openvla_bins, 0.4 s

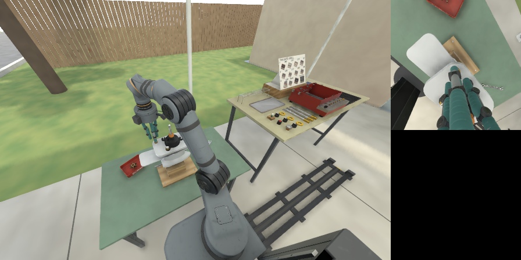R -232 40 730, 0 74 67, -51 -58 63, 28. Base. Camera 864, 0 -74 -67

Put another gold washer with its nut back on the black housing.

128 136 136 128 128 128 56 128 128 128
